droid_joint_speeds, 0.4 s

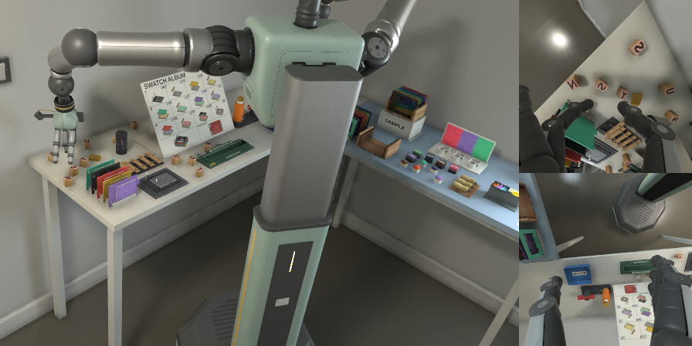R joints 137 45 -126 131 -69 23 50, 409 -219 366, 0 0 -100, -50 86 0, 126, tips 0 -75 145, 23 74 147, 0 74 147, -23 74 147. L joints 33 91 -62 87 -57 7 -108, 365 621 117, 8 -8 -99, 96 -27 10, 35, tips 0 27 144, 23 -103 129, 0 -25 146, -23 -103 129. Torso joints 856. Base. Camera -1231 642 1074, 77 -35 -54, -32 -94 15

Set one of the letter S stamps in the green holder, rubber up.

[0.00, 0.00, 0.00, 0.00, 0.00, 0.00, 0.00, 0.00, 0.000, 0.000, 0.000, 0.000, 0.000, 0.000, 0.000, 0.000, 0.000, 0.000, 0.000, 0.000, 0.01, -0.22, 0.03, -0.14, -0.17, -0.28, -1.27, 0.72, 0.000, 0.000, 0.000, 0.000, 0.000, 0.000, 0.000, 0.000, 0.000, 0.000, 0.000, 0.000, 0.000, 0.000, 0.000, 0.000]
